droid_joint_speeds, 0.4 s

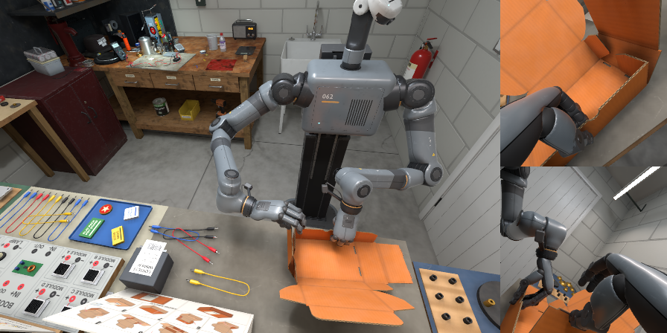R joints 11 57 -11 106 135 -58 -73, 506 -150 180, 14 71 -69, 14 68 72, 41, tips 17 18 124, 26 76 125, 6 76 124, -15 76 121. L joints 25 25 -55 117 15 -94 63, 448 2 45, -23 -2 -97, -97 8 23, 0, tips 17 -36 123, 24 -51 124, 6 -49 123, -12 -46 120. Torso joints 723. Base. Camera 920 -190 831, -70 -15 -70, -16 99 -4

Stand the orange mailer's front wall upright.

[0.00, 0.25, 0.16, -0.23, 0.11, -0.37, -0.03, 0.57, 0.000, 0.000, 0.000, 0.000, 0.000, 0.000, 0.000, 0.000, 0.000, 0.000, 0.000, 0.000, 0.00, 0.00, 0.00, 0.01, 0.00, -0.01, 0.00, 1.00, 0.000, 0.000, 0.000, 0.000, 0.000, 0.000, 0.000, 0.000, 0.000, 0.000, 0.000, 0.000, -0.003, 0.000, 0.000, 0.000]
